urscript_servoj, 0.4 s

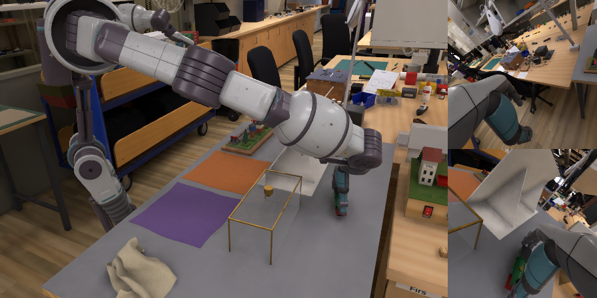R joints 81 70 -106 57 146 -55 -92, 604 -692 894, -1 0 -100, 61 79 0, 117, tips 21 -10 153, 34 126 154, 9 127 155. L joints 77 88 -74 130 60 -61 49, 522 403 1128, 0 0 -100, -100 0 0, 35, tips 21 -20 153, 21 -96 155, 9 -54 93. Torso joints 569. Base. Camera -97 -1350 1506, 38 82 -44, 90 -44 -3
servoj([1.4170, 1.2291, -1.8551, 0.9864, 2.5567, -0.9684, -1.6069]) # right
rq_move(5) # right
set_thumb([0.021, -0.010, 0.153]) # right
set_index([0.034, 0.126, 0.154]) # right
set_middle([0.009, 0.127, 0.155]) # right
servoj([1.3379, 1.5398, -1.2911, 2.2644, 1.0420, -1.0653, 0.8604]) # left
rq_move(180) # left
set_thumb([0.021, -0.020, 0.153]) # left
set_index([0.021, -0.096, 0.155]) # left
set_middle([0.009, -0.054, 0.093]) # left
set_torso([0.569])
set_base([0.000, 0.000, 0.0000])

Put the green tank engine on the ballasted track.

servoj([1.3966, 1.2205, -1.8449, 0.9751, 2.5624, -0.9643, -1.6161]) # right
set_index([0.022, -0.096, 0.155]) # left
set_middle([0.009, -0.055, 0.092]) # left
set_base([0.000, 0.000, -0.0001])
